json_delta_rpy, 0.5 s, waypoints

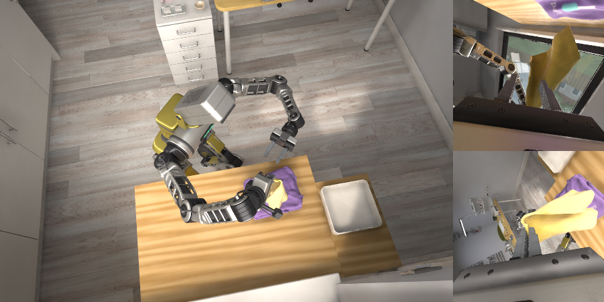R 479 -129 457, 7 78 -62, 13 -62 -77, 4. L 418 32 240, -3 -100 -4, 100 -3 0, 46. Base. Camera 563 -472 1459, -25 32 -91, 85 53 -4

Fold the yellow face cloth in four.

{"right": {"position": {"x": -0.1, "y": -0.1, "z": 0.1}, "rotation": {"roll": 0.0, "pitch": -0.1, "yaw": 0.0}, "grip": 0.00}, "left": {"position": {"x": 0.1, "y": -0.1, "z": -0.2}, "rotation": {"roll": -0.1, "pitch": 0.0, "yaw": 0.0}}}
